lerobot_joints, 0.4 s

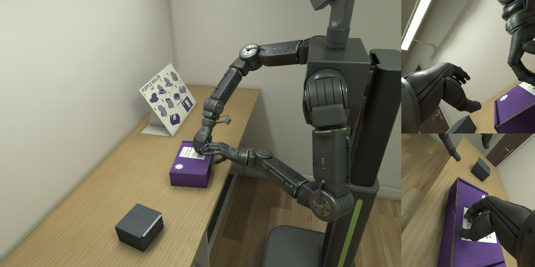R joints 82 19 -117 83 88 -25 -6, 505 22 883, -1 -5 -100, 33 94 -5, 24, tips 13 21 104, 17 57 105, 4 57 105, -10 59 102, -23 60 92. L joints -15 24 -35 118 92 49 -86, 444 151 960, 86 13 -50, -50 -7 -87, 54, tips 12 -6 105, 18 -73 105, 3 -73 105, -11 -73 102, -23 -73 92. Torso joints 812. Base. Camera 143 1010 1629, 31 -79 -53, -95 -32 -7
{"right_j1.pos": 81.7, "right_j2.pos": 18.9, "right_j3.pos": -117.3, "right_j4.pos": 83.2, "right_j5.pos": 88.2, "right_j6.pos": -25.3, "right_j7.pos": -5.5, "right_grip.pos": 29, "right_thumb_x.pos": 12.9, "right_thumb_y.pos": 20.8, "right_thumb_z.pos": 104.2, "right_index_x.pos": 17.4, "right_index_y.pos": 57.1, "right_index_z.pos": 104.8, "right_middle_x.pos": 3.7, "right_middle_y.pos": 56.8, "right_middle_z.pos": 104.6, "right_ring_x.pos": -10.0, "right_ring_y.pos": 58.7, "right_ring_z.pos": 102.3, "right_little_x.pos": -23.1, "right_little_y.pos": 60.4, "right_little_z.pos": 91.9, "left_j1.pos": -15.3, "left_j2.pos": 24.0, "left_j3.pos": -34.7, "left_j4.pos": 117.7, "left_j5.pos": 91.5, "left_j6.pos": 49.0, "left_j7.pos": -85.6, "left_grip.pos": 67, "left_thumb_x.pos": 12.2, "left_thumb_y.pos": -6.2, "left_thumb_z.pos": 104.6, "left_index_x.pos": 17.6, "left_index_y.pos": -73.2, "left_index_z.pos": 105.2, "left_middle_x.pos": 2.9, "left_middle_y.pos": -72.6, "left_middle_z.pos": 105.1, "left_ring_x.pos": -10.8, "left_ring_y.pos": -73.3, "left_ring_z.pos": 102.2, "left_little_x.pos": -22.6, "left_little_y.pos": -73.2, "left_little_z.pos": 92.2, "t1.pos": 811.6, "forward.pos": 0.0, "left.pos": 0.0, "turn_left.pos": 0.0}

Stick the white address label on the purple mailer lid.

{"right_j1.pos": 82.7, "right_j2.pos": 19.4, "right_j3.pos": -117.0, "right_j4.pos": 84.3, "right_j5.pos": 88.6, "right_j6.pos": -26.3, "right_j7.pos": -5.3, "right_grip.pos": 31, "right_thumb_x.pos": 12.9, "right_thumb_y.pos": 21.4, "right_thumb_z.pos": 104.9, "right_index_x.pos": 17.4, "right_index_y.pos": 58.0, "right_index_z.pos": 105.8, "right_middle_x.pos": 2.7, "right_middle_y.pos": 58.7, "right_middle_z.pos": 105.6, "right_ring_x.pos": -10.0, "right_ring_y.pos": 58.7, "right_ring_z.pos": 102.3, "right_little_x.pos": -23.1, "right_little_y.pos": 60.2, "right_little_z.pos": 91.9, "left_j1.pos": -15.2, "left_j2.pos": 24.0, "left_j3.pos": -34.7, "left_j4.pos": 117.6, "left_j5.pos": 91.6, "left_j6.pos": 48.9, "left_j7.pos": -85.7, "left_grip.pos": 68, "left_thumb_x.pos": 12.3, "left_thumb_y.pos": -5.9, "left_thumb_z.pos": 104.5, "left_index_x.pos": 17.6, "left_index_y.pos": -72.6, "left_index_z.pos": 105.2, "left_middle_x.pos": 2.9, "left_middle_y.pos": -72.8, "left_middle_z.pos": 105.2, "left_ring_x.pos": -10.7, "left_ring_y.pos": -73.5, "left_ring_z.pos": 102.2, "left_little_x.pos": -23.1, "left_little_y.pos": -75.0, "left_little_z.pos": 92.2, "t1.pos": 811.2, "forward.pos": 0.1, "left.pos": -0.1, "turn_left.pos": 0.0}
